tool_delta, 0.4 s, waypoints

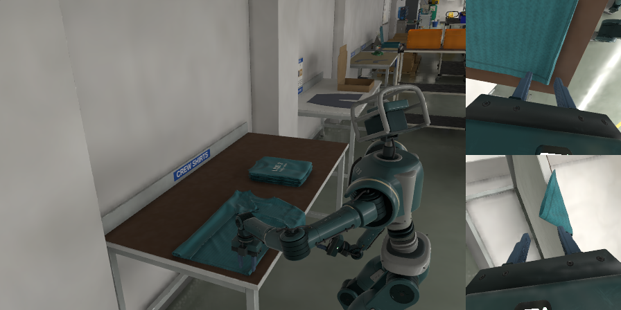R 367 1134 1688, -93 -35 12, 35 -94 -3, 56. L 11 996 1309, 0 100 0, 89 0 -45, 44. Base. Camera 1829, -2 37 93, 100 5 0

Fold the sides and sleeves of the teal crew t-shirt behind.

R512503534484504502496 L500500500
